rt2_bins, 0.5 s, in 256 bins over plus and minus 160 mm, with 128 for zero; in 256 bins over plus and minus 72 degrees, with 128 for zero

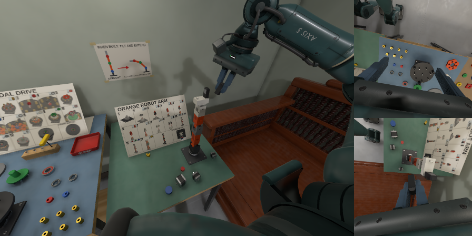R 414 -321 449, 20 6 -98, 91 36 21, 13. L 274 393 379, 0 0 -100, 0 100 0, 110. Base. Head -22 38. Camera 109 -32 621, 73 -29 -62, -37 -93 0

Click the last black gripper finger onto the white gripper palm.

0 170 157 149 105 125 195 255 128 128 128 128 128 128 0 128 128 128 128 128
